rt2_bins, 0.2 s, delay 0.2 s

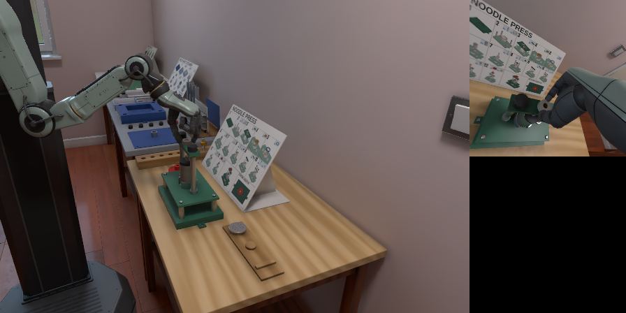R 301 470 1012, 1 1 -100, 46 89 1, 13, tips 20 35 148, 21 80 149, 8 55 76, -14 52 68. Base. Camera 1246 85 1397, -78 47 -40, 51 86 3

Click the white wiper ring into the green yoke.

0 128 128 124 128 128 128 255 129 137 124 130 120 124 128 128 128 128 128 128 128 128 128
